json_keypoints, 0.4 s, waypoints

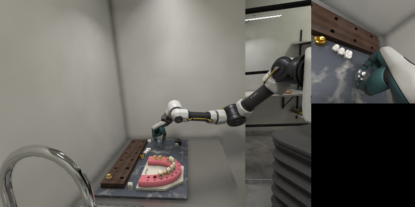R 475 -564 64, 0 -1 -100, 75 -66 0, 11, tips 15 28 124, 15 64 125, 7 45 63, -10 42 56, -22 42 51. Base. Camera 663 427 486, -18 -96 -19, -98 20 -9
{"arm": {"points": [475.2, -563.7, 183.7, 463.1, -554.1, 63.7, 486.5, -574.5, 63.7], "thumb": [15.2, 28.5, 123.9], "index": [15.5, 64.3, 125.2], "middle": [6.5, 44.9, 62.9], "ring": [-10.0, 42.4, 55.9], "little": [-22.0, 42.2, 51.0]}, "base": [0.0, 0.0, 0.000]}

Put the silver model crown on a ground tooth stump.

{"arm": {"points": [490.2, -521.8, 195.9, 480.8, -518.8, 75.9, 500.1, -524.0, 75.9], "thumb": [16.8, 43.8, 119.5], "index": [18.1, 49.7, 120.5], "middle": [6.5, 44.4, 63.6], "ring": [-10.1, 42.6, 55.8], "little": [-21.6, 42.2, 50.8]}, "base": [0.0, 0.1, 0.000]}
